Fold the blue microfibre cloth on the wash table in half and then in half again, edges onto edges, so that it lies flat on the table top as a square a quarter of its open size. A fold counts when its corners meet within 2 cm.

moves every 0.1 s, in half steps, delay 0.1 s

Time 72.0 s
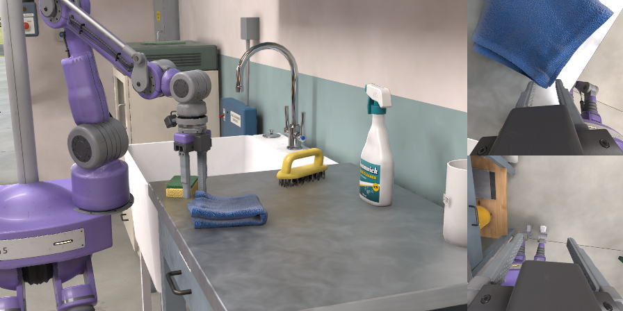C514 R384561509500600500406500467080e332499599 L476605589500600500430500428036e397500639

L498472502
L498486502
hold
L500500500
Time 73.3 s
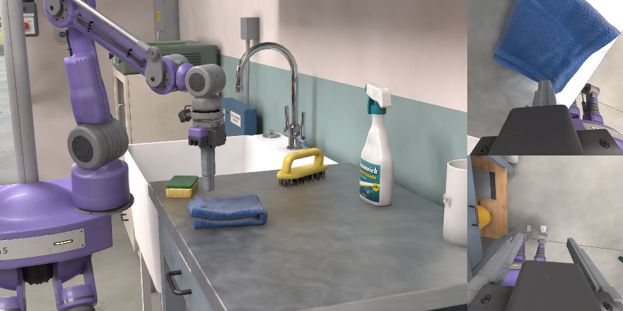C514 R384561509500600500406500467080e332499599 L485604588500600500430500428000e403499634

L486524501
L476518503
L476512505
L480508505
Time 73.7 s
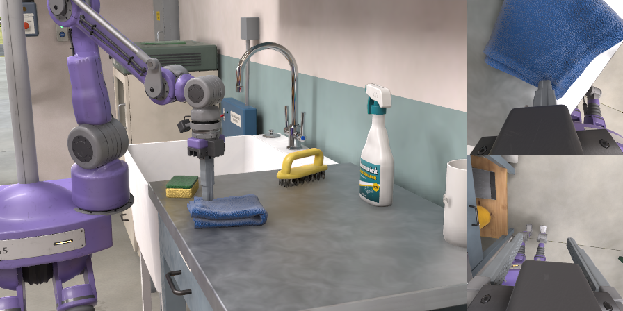C514 R384561509500600500406500467080e332499599 L483610589500600500430500428000e405499633

L482506503
L484504501
L486504501
L490504501
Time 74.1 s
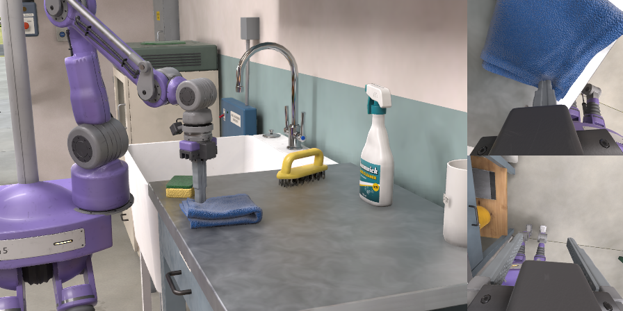C514 R384561509500600500406500467080e332499599 L479611589500600500430500428000e402499635

L496500500
L500490500
L500478500
L500462500
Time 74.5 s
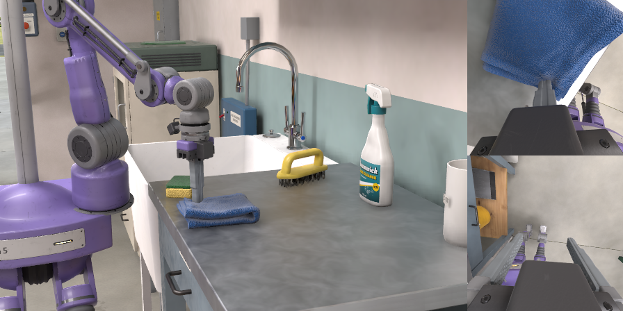C514 R384561509500600500406500467080e332499599 L478610589500600500430500428000e401499636

L500452500
L500458500
L500470500
L500484500
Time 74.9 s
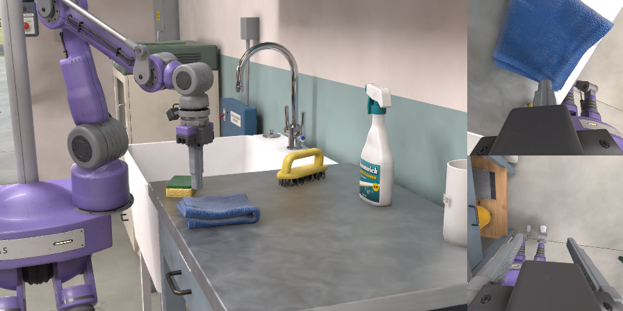C514 R384561509500600500406500467080e332499599 L478602589500600500430500428000e396500639

hold
hold
hold
L490510501
L480520501
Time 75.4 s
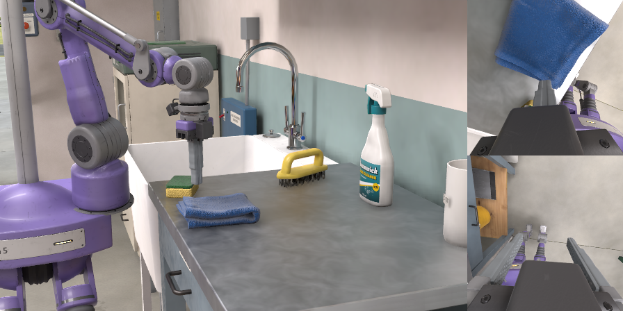C514 R384561509500600500406500467080e332499599 L478600589500600500430500428000e395501640

L472530502
L472534502
L478532501
L488528501
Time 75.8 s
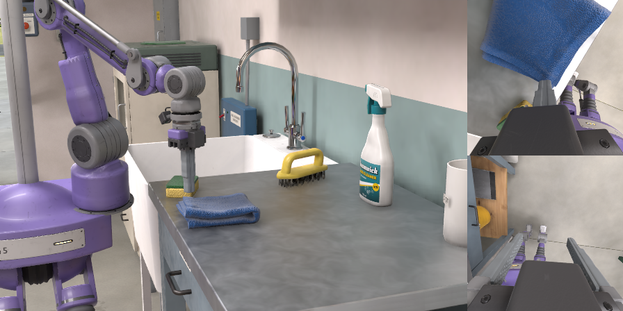C514 R384561509500600500406500467080e332499599 L472605590500600500430500428000e394501642

L496524502
L498522500
L498514500
L500502500
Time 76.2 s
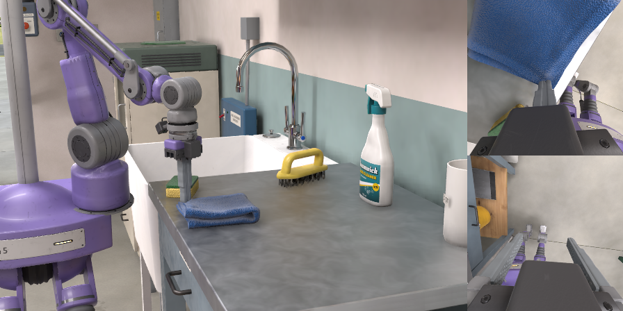C514 R384561509500600500406500467080e332499599 L471611590500600500430500428000e396500641

L500486500
L500470496
L503456482
L508448466
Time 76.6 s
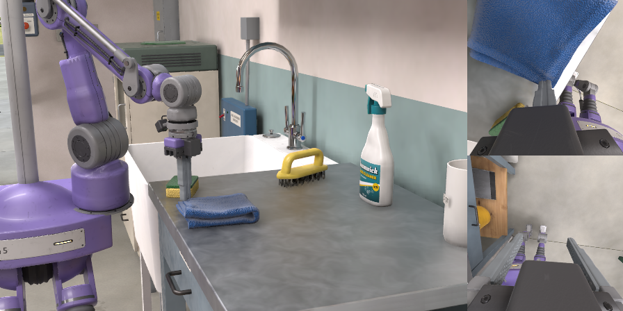C514 R384561509500600500406500467080e332499599 L471608590500600500430500428000e395501642

L508458460
L508474466
L505488480
hold
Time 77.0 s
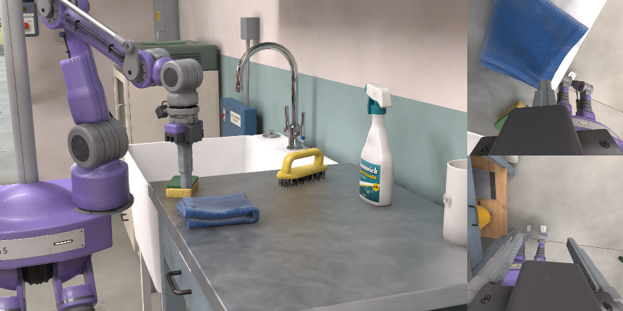C514 R384561509500600500406500467080e332499599 L472599582500600500430500428000e397500643

hold
hold
L501502484
L504502464
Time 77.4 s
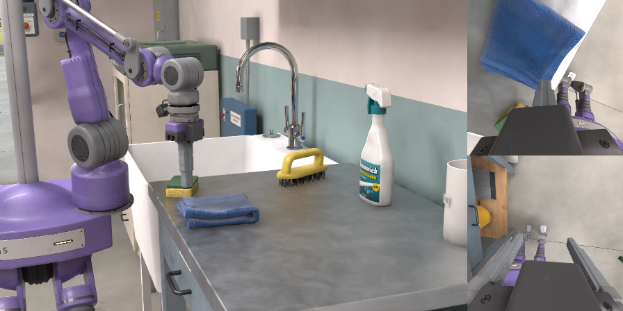C514 R384561509500600500406500467080e332499599 L472599581500600500430500428000e397500642

L509504440
L511504422
L511506416
L510508424
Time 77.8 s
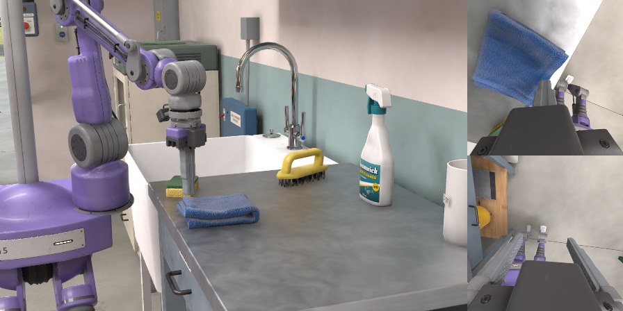C514 R384561509500600500406500467080e332499599 L474600568500600500430500428000e406499637

L507516446
L504524466
L503532484
L502536494
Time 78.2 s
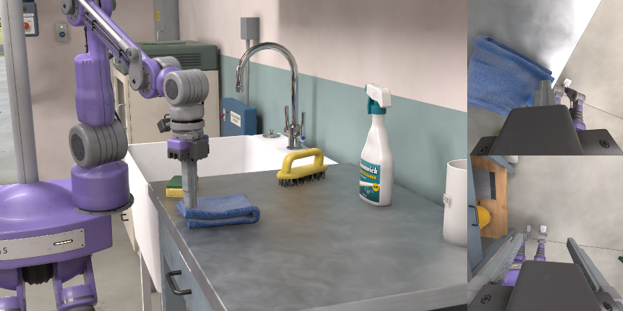C514 R384561509500600500406500467080e332499599 L476604557500600500430500428000e414499629

L500534496
L500530498
L500518500
L500504500
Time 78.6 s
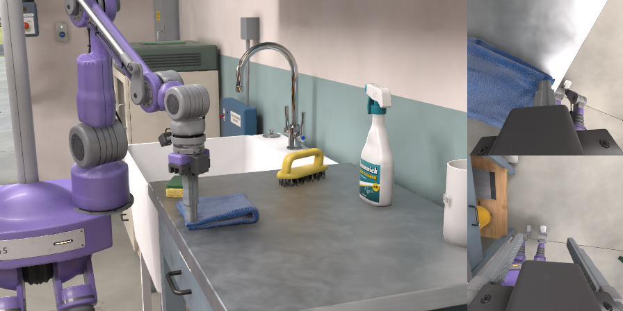C514 R384561509500600500406500467080e332499599 L476611556500600500430500428000e418500625

L500488500
L500474500
L500456500
L500444500
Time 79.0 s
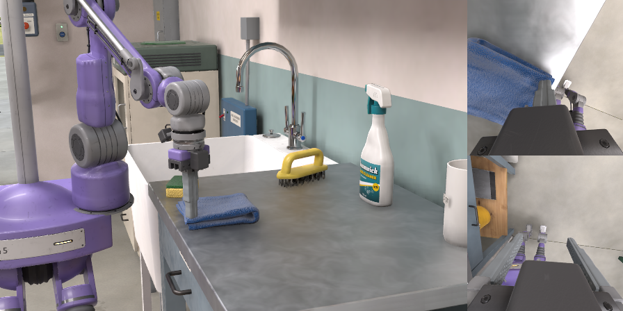C514 R384561509500600500406500467080e332499599 L476607556500600500430500428000e417499626

L500450500
L500464500
L500480500
hold
